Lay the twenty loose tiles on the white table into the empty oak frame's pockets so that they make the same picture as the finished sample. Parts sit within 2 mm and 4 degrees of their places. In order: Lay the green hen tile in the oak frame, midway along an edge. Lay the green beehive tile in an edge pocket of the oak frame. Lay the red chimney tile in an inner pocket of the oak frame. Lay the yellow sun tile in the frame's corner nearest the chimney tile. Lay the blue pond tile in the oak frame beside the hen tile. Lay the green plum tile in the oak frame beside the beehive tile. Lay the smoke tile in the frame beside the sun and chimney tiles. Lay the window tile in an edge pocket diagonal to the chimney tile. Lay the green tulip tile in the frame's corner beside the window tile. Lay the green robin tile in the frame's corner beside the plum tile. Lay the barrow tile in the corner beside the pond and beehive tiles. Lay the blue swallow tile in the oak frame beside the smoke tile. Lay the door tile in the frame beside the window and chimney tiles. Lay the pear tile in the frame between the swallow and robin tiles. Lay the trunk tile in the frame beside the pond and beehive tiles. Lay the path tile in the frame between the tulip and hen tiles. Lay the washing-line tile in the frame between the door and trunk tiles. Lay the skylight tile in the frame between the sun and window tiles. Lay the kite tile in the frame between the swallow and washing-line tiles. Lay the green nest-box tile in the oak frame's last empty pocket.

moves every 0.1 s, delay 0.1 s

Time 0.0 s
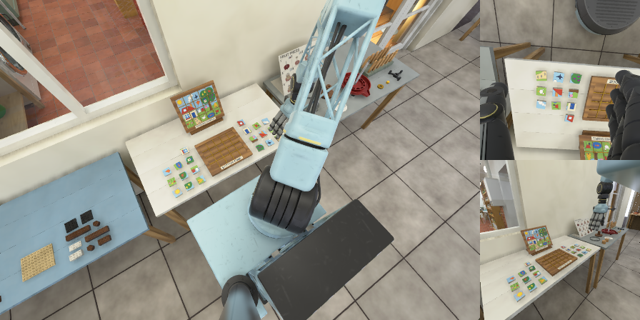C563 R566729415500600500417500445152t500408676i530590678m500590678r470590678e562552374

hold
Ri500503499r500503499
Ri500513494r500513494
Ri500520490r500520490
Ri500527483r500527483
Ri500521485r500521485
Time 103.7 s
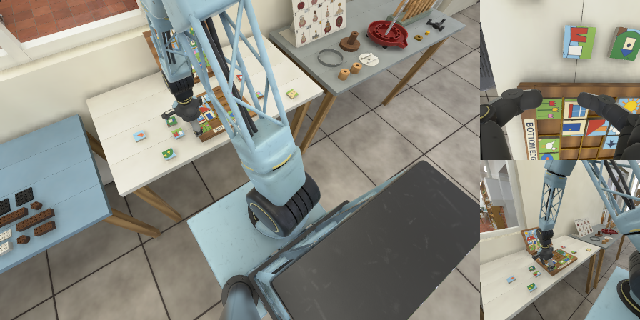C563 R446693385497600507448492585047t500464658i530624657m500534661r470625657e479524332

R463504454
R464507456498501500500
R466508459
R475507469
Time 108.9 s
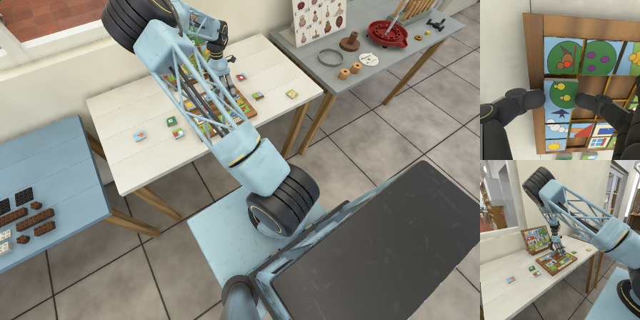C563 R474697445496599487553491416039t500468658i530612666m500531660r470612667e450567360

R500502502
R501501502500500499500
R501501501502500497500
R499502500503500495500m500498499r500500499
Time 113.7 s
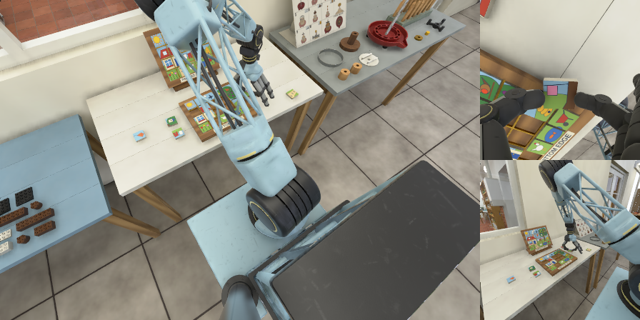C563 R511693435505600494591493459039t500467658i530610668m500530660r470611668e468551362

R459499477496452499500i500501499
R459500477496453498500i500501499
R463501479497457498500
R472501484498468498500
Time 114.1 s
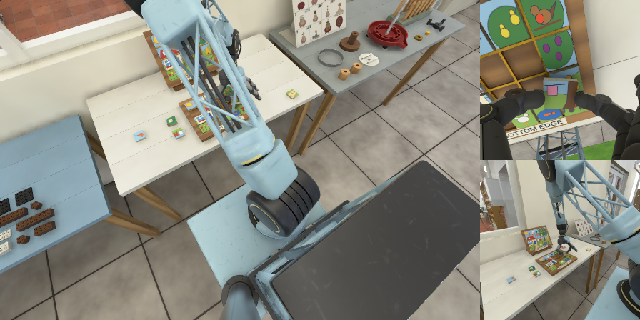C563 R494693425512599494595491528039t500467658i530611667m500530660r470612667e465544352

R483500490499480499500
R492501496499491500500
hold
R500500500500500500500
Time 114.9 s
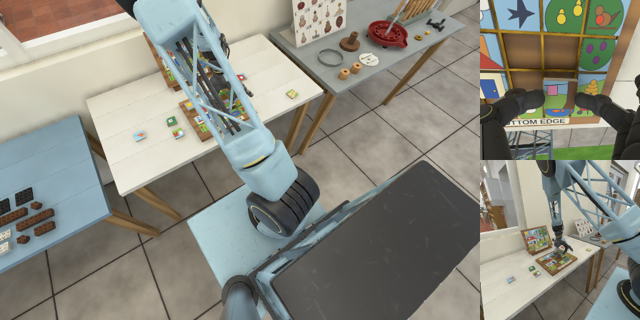C563 R488694422514599496584490553039t500467658i530612667m500530660r470612667e464541347

R501510500
R501508500
R500506500
R500504500
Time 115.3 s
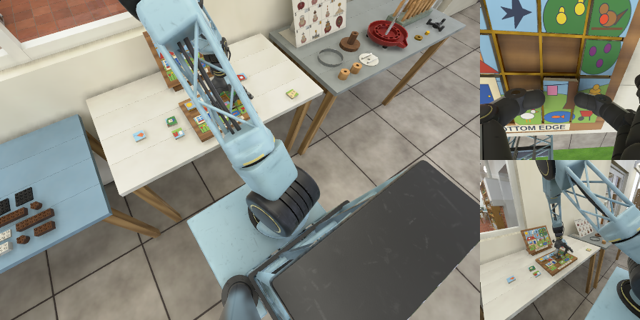C563 R488698422514599495585491553039t500467658i530612667m500530660r470612667e464543350

R499502500
R498501500
R498501500503500502500
R500502500505500503500t500501499i500501500m500498499r500501499
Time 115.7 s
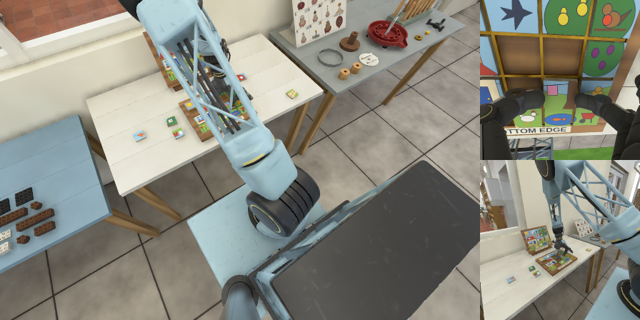C563 R488699422513599497585491553039t500468658i530612667m500530660r470612667e464543350

R501501499505500503500t500501500m500499500r500501500
R501501499503500502500t500499500i500499500m500500499r500500501
Rm500501500r500499501
Rt500498500r500499500
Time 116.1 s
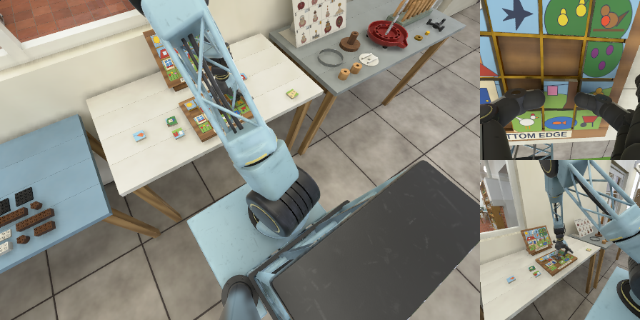C563 R488699422510599502585491552040t500467658i530611667m500530660r470613667e467541349

Rt500496500i500505497m500504500r500504497
Ri500507495r500509493
Rt500498500i500508495r500509492
Ri500508494r500507494
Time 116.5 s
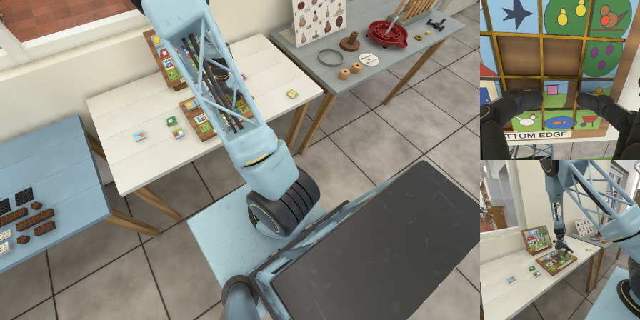C563 R488699422510600502585491552046t500464658i530618662m500534660r470619662e467541349

R500497500i500506495r500505496
R501493500r500503497
R504490501i500502498r500501499
R511489503
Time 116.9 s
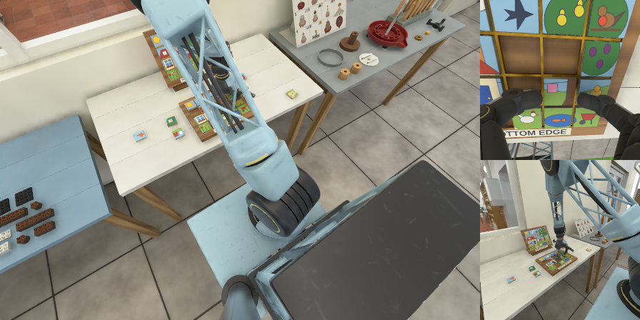C563 R488697422510600502585491552047t500464658i530624658m500534660r470624658e468540348

R530489509500499501500
R550490515500498501500
R562494519500497501500
R562498519500497502500i500501500
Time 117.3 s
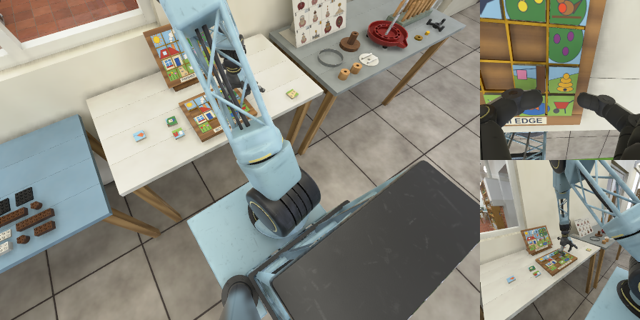C563 R506693427509600502583492555047t500464658i530624657m500534660r470625657e479537354

R561500518e536502524
R562500518500498501500e535504523
R562500518501498501500e536505522
R562500519501498501500
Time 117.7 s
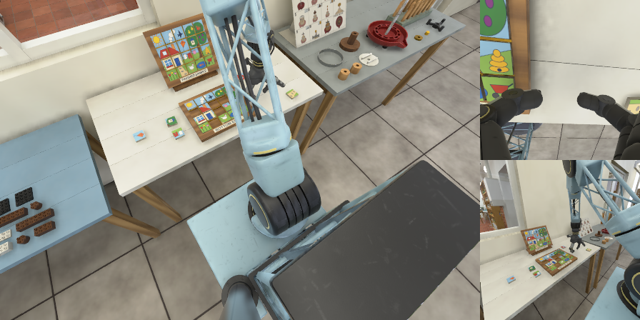C563 R529693434507600502582494557047t500464658i530625657m500534660r470625657e491538361

R562501518501498501500
R560503518500498501500
R559506517500498501500
R556508517501498501500
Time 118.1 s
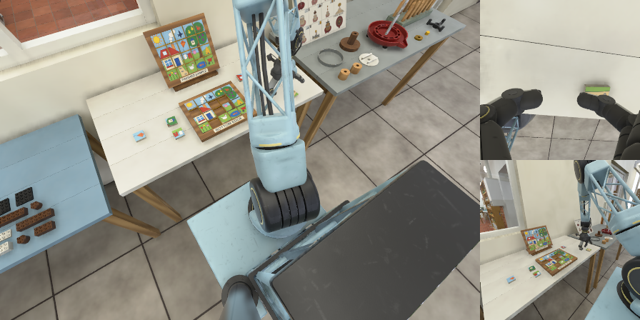C563 R558695442505600502580495560047t500464658i530625657m500534660r470625657e511543373

R542507512501498501500
R526505508
R511503504
hold
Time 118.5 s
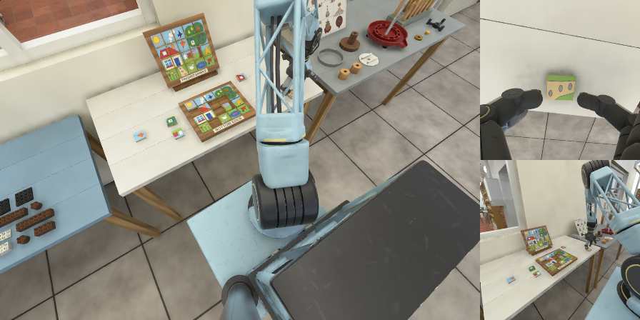C563 R570697446503600502579496562047t500464658i530625657m500534660r470625657e520547377

hold
hold
hold
R500507499500501500500
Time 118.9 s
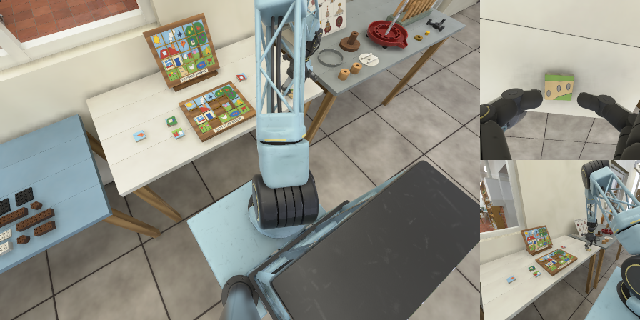C563 R570697446504600503579496561047t500464658i530625657m500534660r470625657e520547377

R501513498
R500515498500501500500
R500512499m500498500
R500509499t500504500m500495500
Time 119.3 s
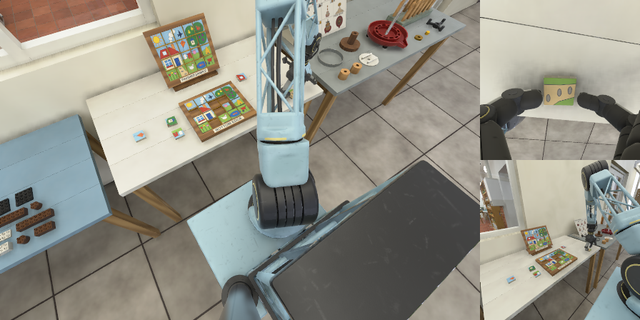C563 R570702445503600503580496560047t500464658i530625657m500534660r470625657e521549379

R500505500
R500502500m500495500
Rt500501500m500499500
Rt500503499i500498502m500497498r500498502
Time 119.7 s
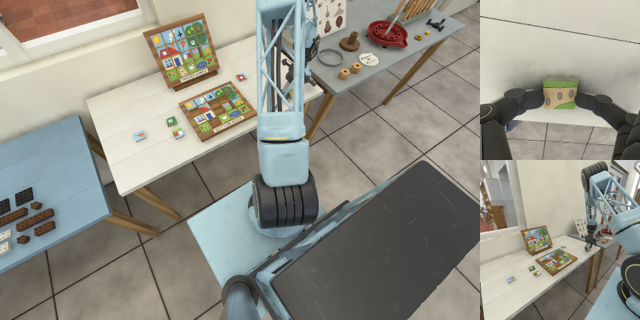C563 R571704446504600503580495560040t500467658i530625657m500530660r470625657e521550380

Rt500504499i500494505m500495498r500493506
R500499500i500493506r500493506
R500495500t500503499i500492506m500496499r500492506
R499489500i500492506r500492506
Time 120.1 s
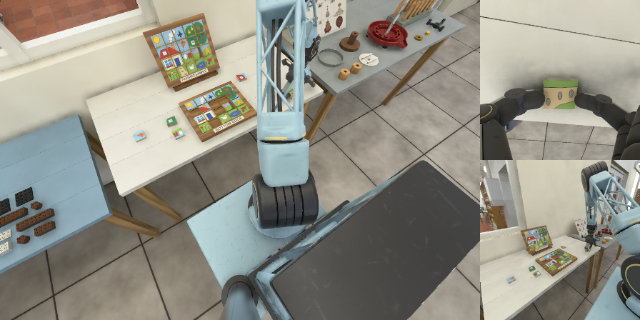C563 R570703445504600503580496560039t500467658i530618663m500530660r470617663e521550380

R496483498500499500500t500502499i500493505m500497499r500493505
R491480495500496500500i500494504r500494504
R473482486500488499500r500497502
R455485477499480498500i500499501r500499500
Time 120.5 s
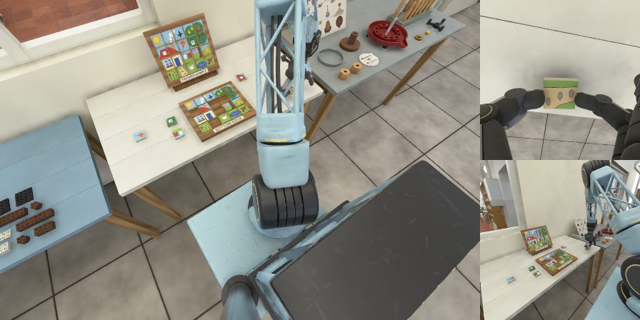C563 R565696443504600503575495566039t500467658i530610668m500530660r470610668e518544374

R444491472499477498500i500501500r500501499
R444497472499476498500i500501499
R445500472500476498500i500502498r500502499
R444500472500476498500
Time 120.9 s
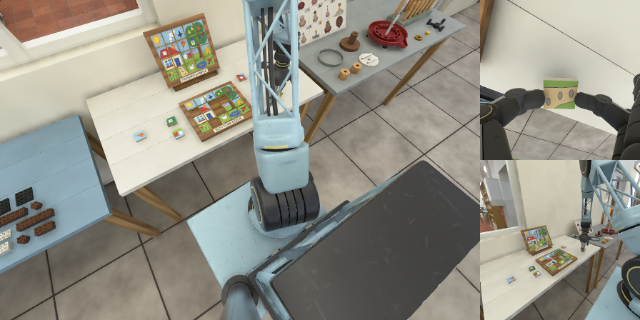C563 R542694431506600505547493588039t500467658i530611668m500530660r470611667e509534363

R444499471500476498500i500501499
R445500472499476498500
R445500472500477498500
R444500472500477499500
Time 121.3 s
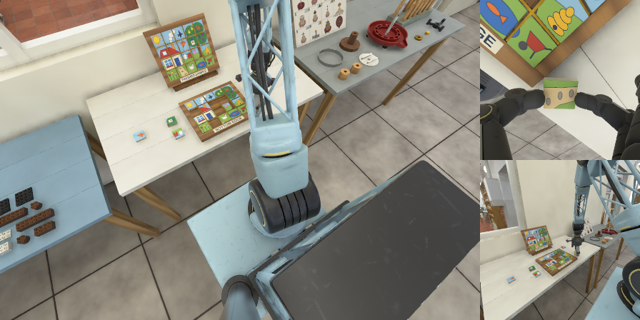C563 R519694420507599507514492599039t500467658i530612667m500530660r470612667e501529353

R445499472500476499500
R445500472500476499500i500501500m500498499r500501499
R445500471501477499500
R445500471501477499500
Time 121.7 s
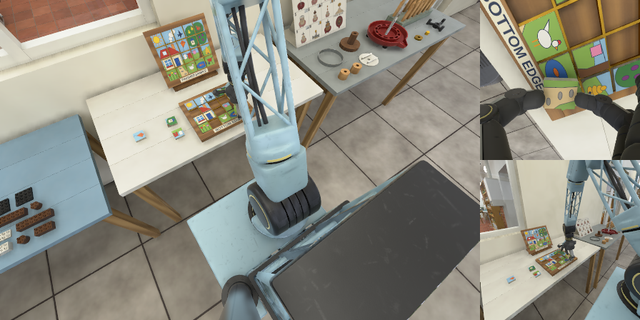C563 R498694410506599510483491598039t500468658i530613666m500530660r470612667e495526346

R447500472501477499500
R450500475501479500500t500501500i500501499
R462501481501484500500
R477501488501490500500
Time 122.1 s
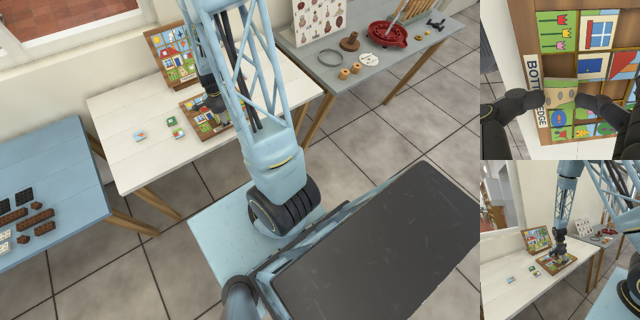C563 R475694398503599514451489586039t500467658i530613666m500530660r470613666e485524337

R490501494500495500500i500499500m500497499
hold
Rt500502499
hold
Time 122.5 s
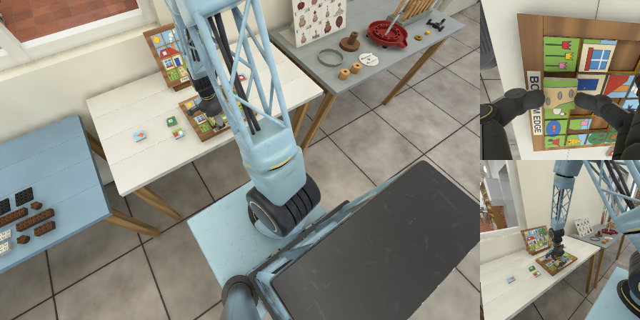C563 R472694397503599514447489584039t500467658i530612666m500530660r470613666e484524336

hold
R500504501499500500500
R500507501498500499500
R500509501
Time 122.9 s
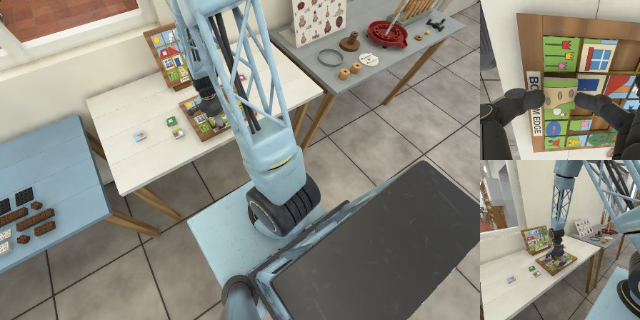C563 R472696397503599513447490584039t500467658i530612666m500530660r470613666e484524337

R500507500
R500505499
R500504500
R500502499
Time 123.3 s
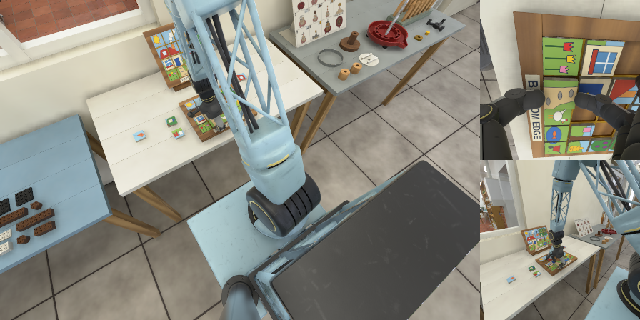C563 R472699397504599512447491584039t500467658i530612666m500530660r470613666e482526339

R500501498
R500501498498500503500
R501502500496500505500m500498500
R502502502497500505500t500501500m500499500
